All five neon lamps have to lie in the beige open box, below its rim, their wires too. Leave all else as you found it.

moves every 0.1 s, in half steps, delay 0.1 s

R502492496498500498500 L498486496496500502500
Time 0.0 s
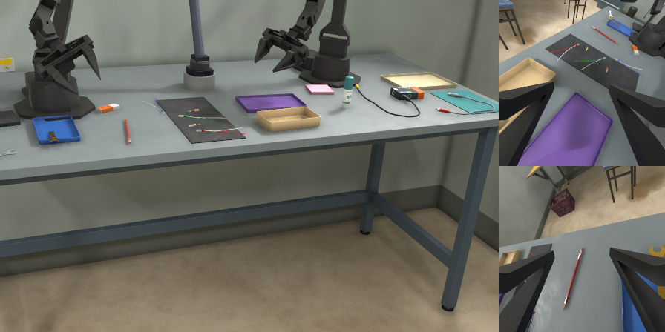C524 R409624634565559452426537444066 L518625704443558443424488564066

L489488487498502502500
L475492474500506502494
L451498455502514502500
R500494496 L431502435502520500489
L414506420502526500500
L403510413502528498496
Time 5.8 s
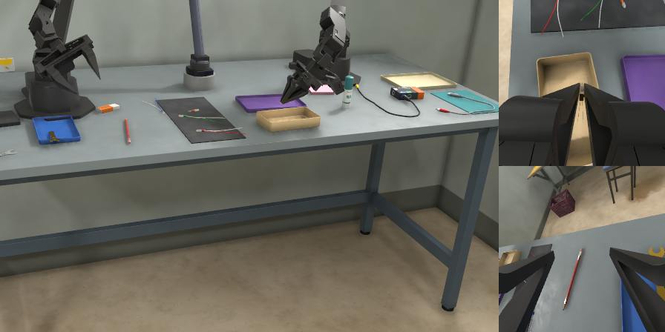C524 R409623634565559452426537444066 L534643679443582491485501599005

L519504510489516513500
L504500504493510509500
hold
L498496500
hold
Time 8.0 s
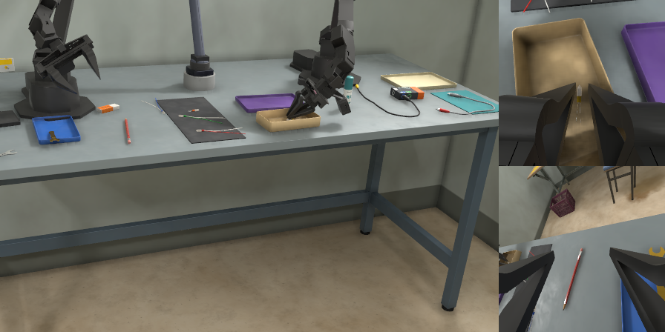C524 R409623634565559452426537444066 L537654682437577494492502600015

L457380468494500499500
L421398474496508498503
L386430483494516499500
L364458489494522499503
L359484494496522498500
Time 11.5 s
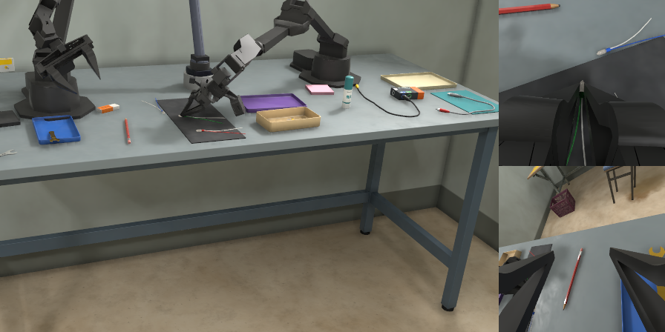C524 R409623634565559452426537444066 L463657677437577502508504600005

hold
L496464496496500502500
L493434495494500505500
L491398495490500505500
L493364493489498507500
L513340489487494509500
L543342490489490509500
L587376489495484507500
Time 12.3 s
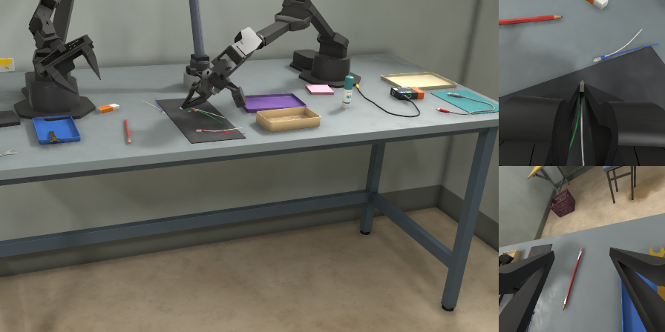C524 R409623634565559452426537444066 L463648678437578501507504600005

L621412486500476502500
L641434480502472502500
L643440482500470502500
L637442486498470504500
L634442489496470504500
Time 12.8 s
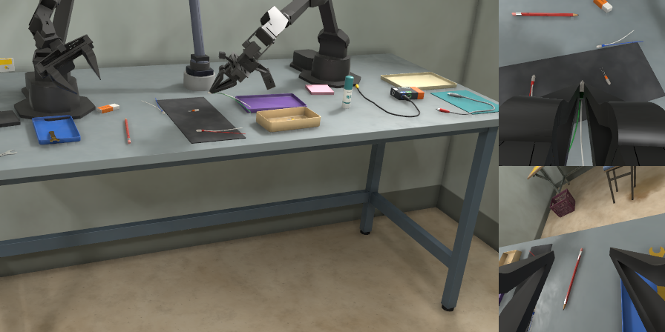C524 R409623634565559452426537444066 L486638676438579495493501600005

L631442487494468505500
L633442485492468505500
L629446485488468505500
L617456486486470503500
L589472489484474504500
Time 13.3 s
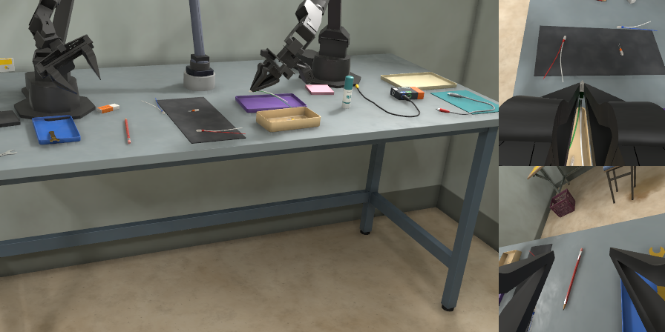C524 R409623634565559452426537444066 L513634674440578482472500596005

L559482490484480504500
L531484493486488503500
hold
hold
hold
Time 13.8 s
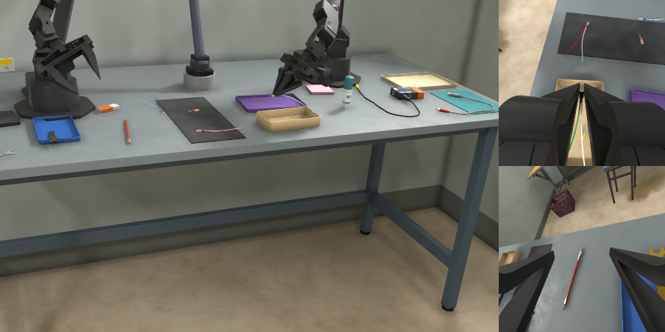C524 R409623634565559452426537444066 L526636672443577471460505592005

L500484498
L500508498494500503500
L500536500496500500500
L498564500500498500500
L498580500504498500500
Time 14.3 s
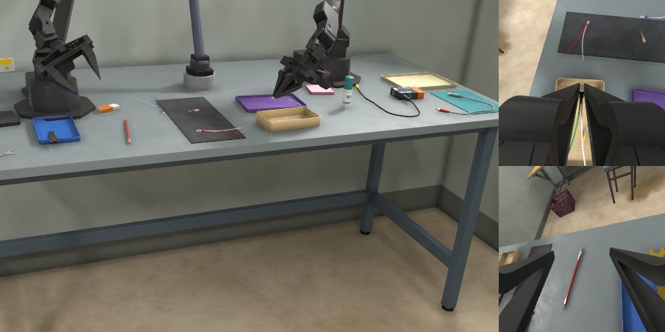C524 R409623634565559452426537444066 L526638672443576470461506592005

L498576500
L496560500
L496544500500500502510
L496524500
hold
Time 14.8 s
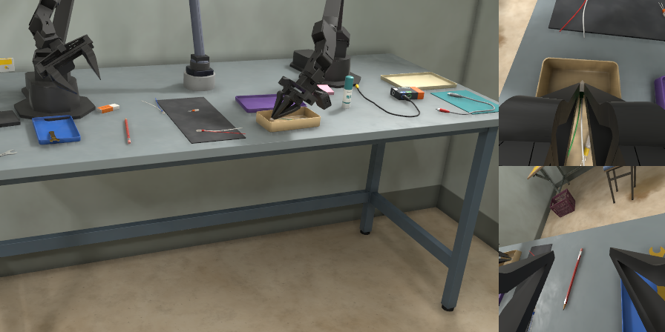C524 R409623634565559452426537444066 L526653673443577472461505592009

hold
L496496498498498500500
hold
L496494498
hold
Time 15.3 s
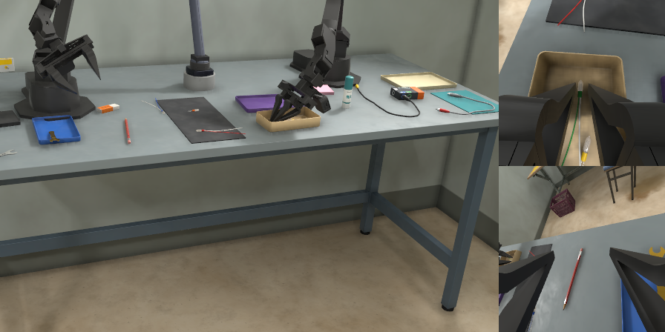C524 R409623634565559452426537444066 L526655673443577472460504592015

hold
R512496499500494502500 L500466498496500502500
R522498504502486504497 L504440498494500503500
R539500506503476506500 L512408499
R549500507503468508500 L522380500490498503505
R559500510501460510500 L533368509488498503500
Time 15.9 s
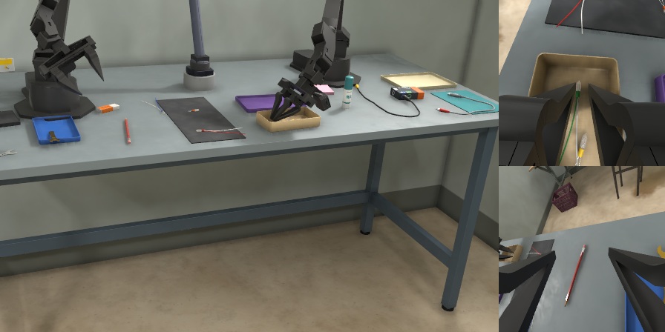C524 R412625635567561458429537440063 L526652674443578473460503592015

R565502512499456512495 L542368522486496501515
R569502511497454514500 L553380543484492502500
R573504511495454515500 L560394562482488504520
R578504512493454513500 L568406574480484504500
R580504514491456513495 L570410575476482504517
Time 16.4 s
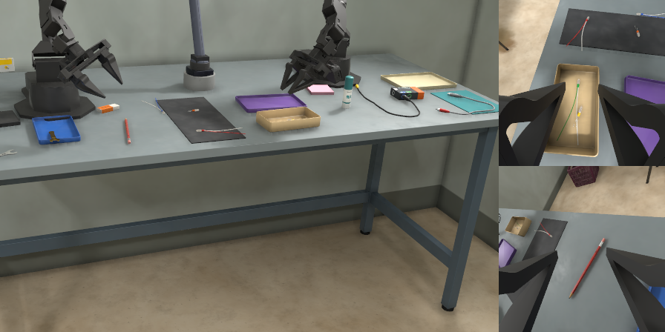C524 R425627639570568481447533422058 L535633680444575467457508590043

R584504514487456511500 L565416572474480505500
R590504513485456512496 L559422568474482503509
R596504515483456510500 L548436556476484502500
R602506516481456508497 L536448543480488502500
R608506517479456506500 L523462526486492501500
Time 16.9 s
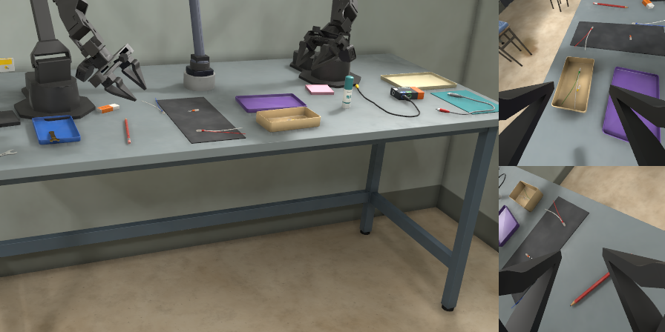C524 R441631643567575499472524407049 L547619695447569450447519583066

R614506517476456504496
R620506518474458503500 L506480503
R625510520472460501497
R621514520470464497500
R612520517471468495500
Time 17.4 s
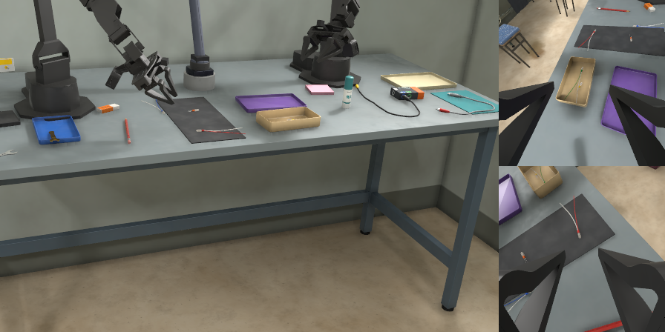C524 R463634648561579508501509400039 L550617698448567446445522580066

R588524511473474495500
R563524504477482494500
R538512498
R524500496
hold
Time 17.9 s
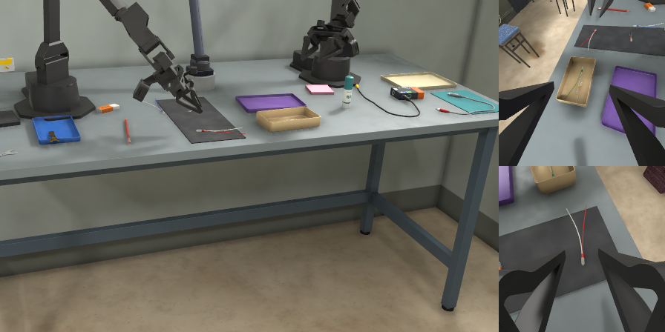C524 R477641652560580506519493402039 L550617698449567446445522580066

hold
R512506497500500496489
R510528499500500496477
R508550499502500496500
R502566500502502500500
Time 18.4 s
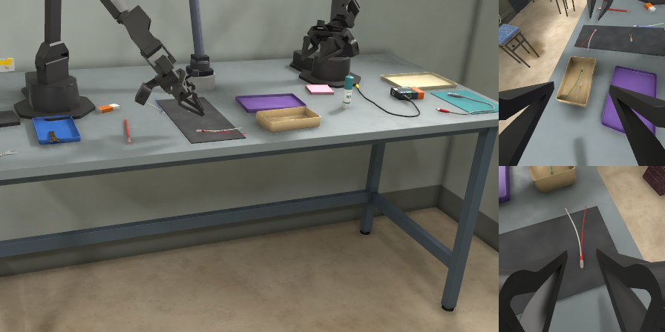C524 R479644651561579506520492402030 L550617698449567446445522580066

R500564498
R500552496
R502532496
hold
hold
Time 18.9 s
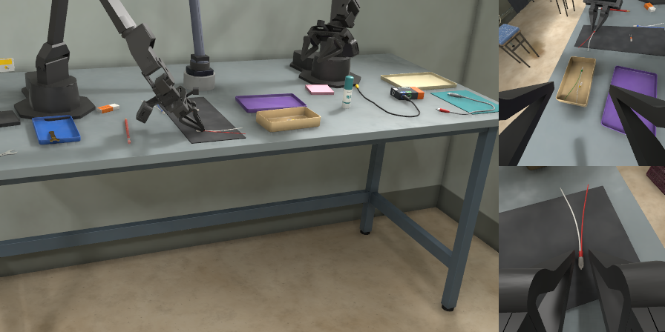C524 R479655652561579507521492403016 L550617698449567446445522580066

R500504498500502500484
hold
hold
hold
hold
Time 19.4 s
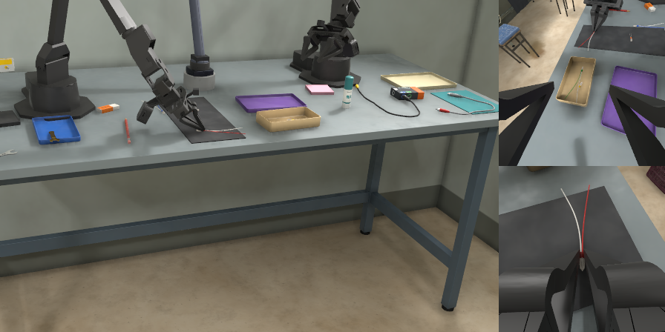C524 R479655652561579507520493402005 L550617698449567446445522580066

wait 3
R503480490500502498500
R507454489497502494500
R511422489497500492500
R523390494495496488500
R549382503495490488500
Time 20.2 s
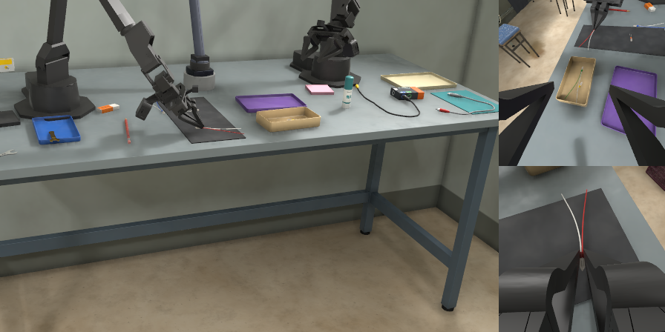C524 R479651652561579507518495402005 L550617698449567446445522580066

R576394515495482488500
R602418532497474492500
R619440546497472494500
R628462552500472496500
R632466553498474496500
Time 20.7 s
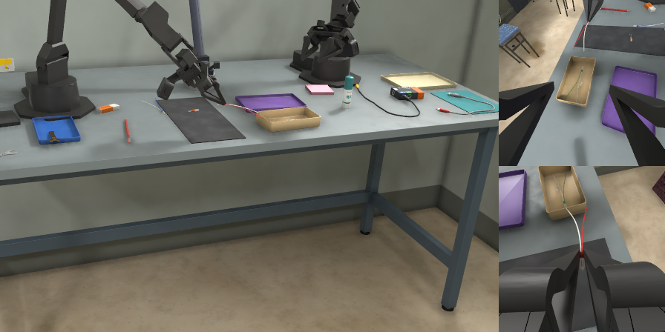C524 R495637656562577514529494405005 L550617698449567446445522580066

R634464553497474494500
R634464553497478494500
R628468550495480494500
R617476543495482494500
R592488531494486499500
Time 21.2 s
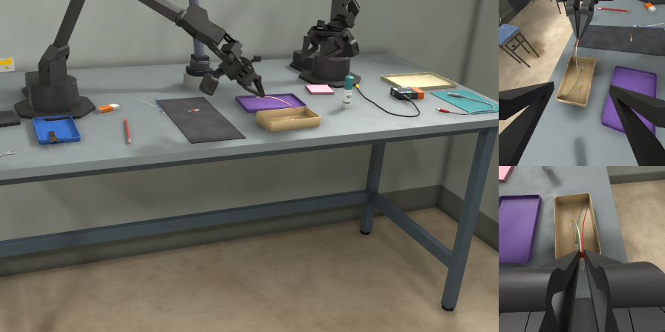C524 R520634666560577523544493410005 L550617698449567446445522580066

R564498520494490503500
R539498510
R522490504
hold
hold
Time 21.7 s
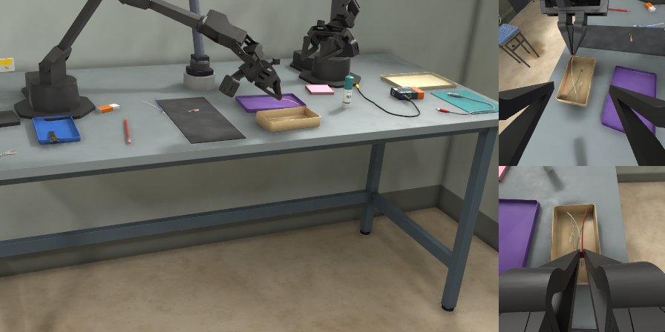C524 R530636670556579525549493413005 L550617698449567446445522580066

R508478499500500496500
hold
R508484499
R510500499498500498500
R510520499496502502500
R512540499494502505500
R512546501494502505500
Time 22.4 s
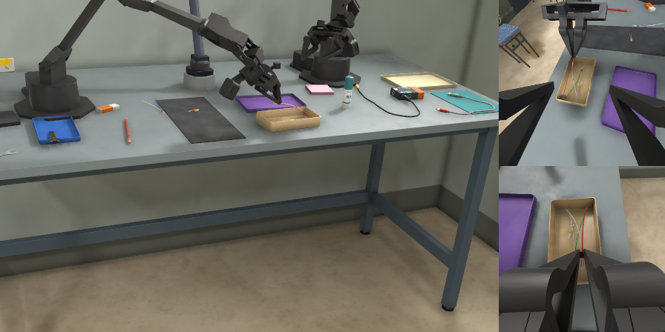C524 R529640670554581524549493413005 L550617698449567446445522580066

R512544503492500505500
R512534503494500505500
R514522503494500505500
R514512503496500502510
hold
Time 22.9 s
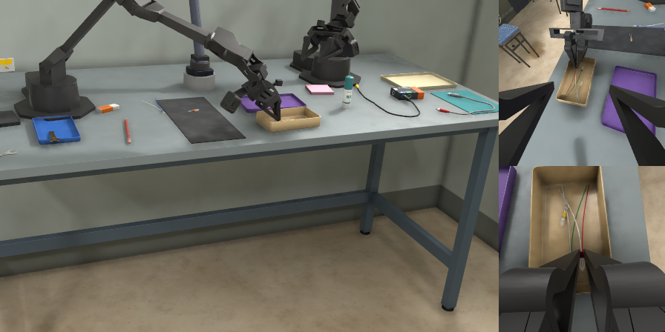C524 R530652670548585521549494413005 L550617698449567446445522580066

R510488501
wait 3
R514450503499498490500
R517420506501498486500
R519386512502496480500
R516356519504494476503
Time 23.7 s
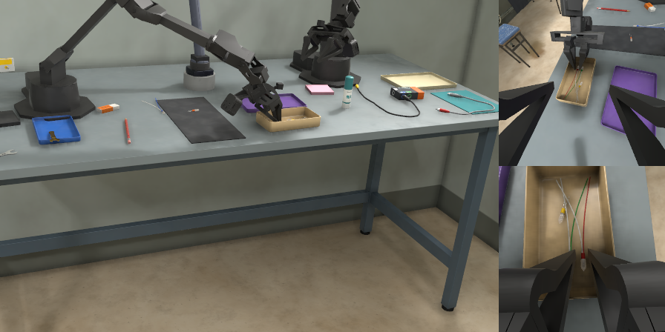C524 R530654670546586521549495413015 L550617698449567446445522580066

R485358528506492477500
R441388536509492485500
R404434542508492495500
R388464543508496499504
R378478544506496499500
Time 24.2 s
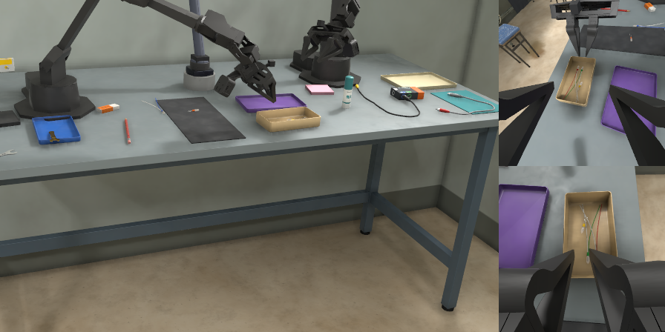C524 R523639675550582527553495416018 L550617698449567446445522580066

R372480545506498497500
R368478543504498496500
R367480541504498496505
R369486541501498494500
R375492541501498492500
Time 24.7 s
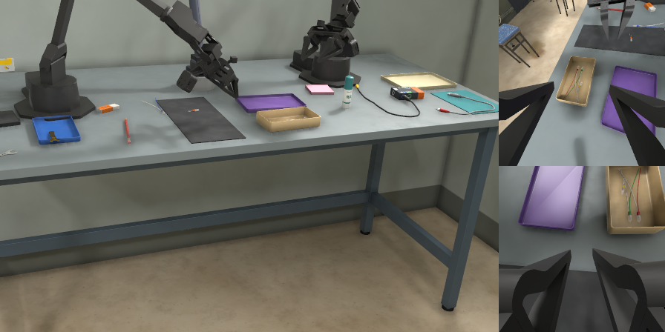C524 R496641684546583531556500417027 L550617698449567446445522580066

R391500535499498488500
R412508527496498484500
R443510516496500482500
R471506507496504484500
R488498501
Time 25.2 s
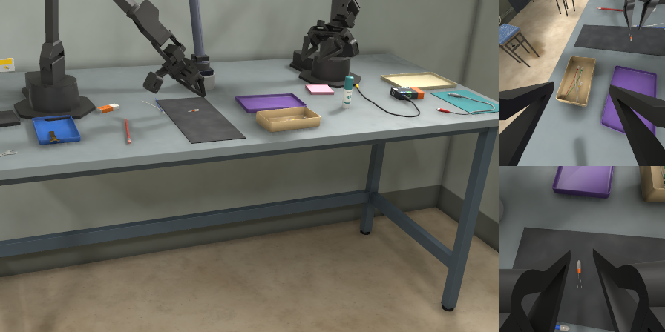C524 R475644691550581532559495419027 L550617698449567446445522580066

hold
R502486500499502494500
hold
R504486502499500494495
R502498500500500496500
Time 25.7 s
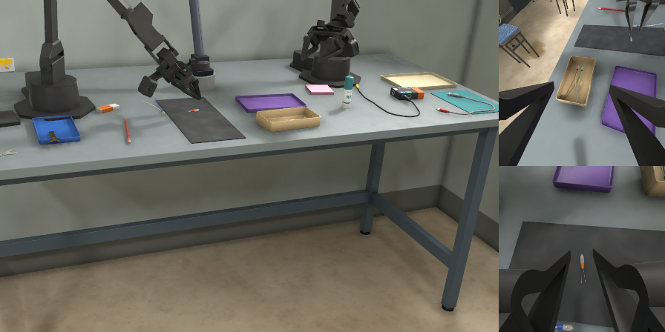C524 R473646691552580530557493418027 L550617698449567446445522580066

R500516498500500498490
R498532496
R497546494502502502500
R499544492502504502500
R501538492
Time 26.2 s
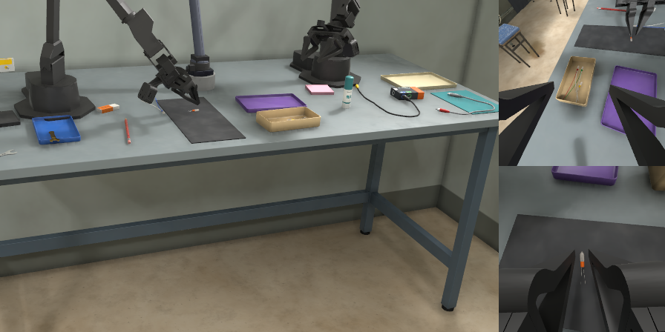C524 R472651691552580531559492420016 L550617698449567446445522580066

R501524494
hold
hold
R500500496500502500484
hold
hold
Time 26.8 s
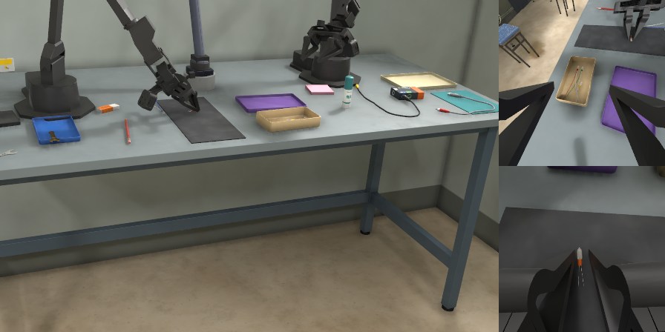C524 R472655690552579531558493419016 L550617698449567446445522580066

hold
hold
hold
hold
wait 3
R504484496502502500500
